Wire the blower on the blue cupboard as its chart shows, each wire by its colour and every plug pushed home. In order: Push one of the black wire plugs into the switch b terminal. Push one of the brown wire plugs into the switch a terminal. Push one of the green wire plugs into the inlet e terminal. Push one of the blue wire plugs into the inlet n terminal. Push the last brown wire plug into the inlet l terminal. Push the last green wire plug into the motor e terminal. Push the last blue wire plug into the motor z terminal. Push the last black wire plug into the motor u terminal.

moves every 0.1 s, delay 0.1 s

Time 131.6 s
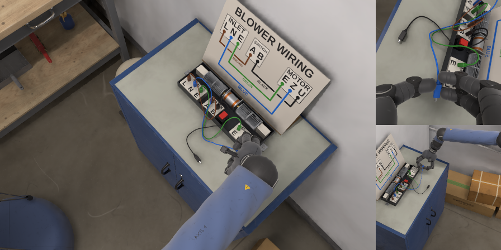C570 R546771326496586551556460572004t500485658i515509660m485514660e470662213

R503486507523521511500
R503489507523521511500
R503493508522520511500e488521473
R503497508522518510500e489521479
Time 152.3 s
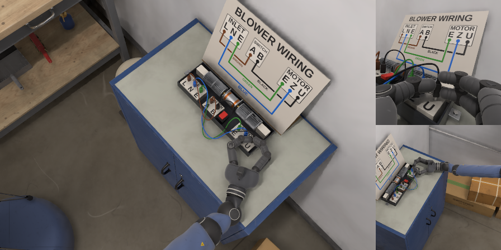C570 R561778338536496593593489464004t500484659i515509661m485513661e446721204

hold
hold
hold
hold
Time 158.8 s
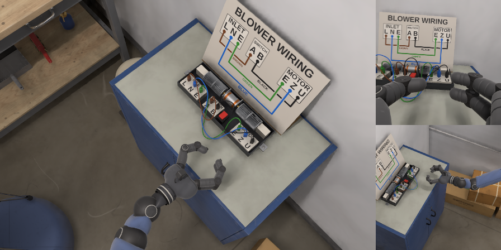C570 R525764319575517564565500424040t500468659i515530660m485531660e439704166

done
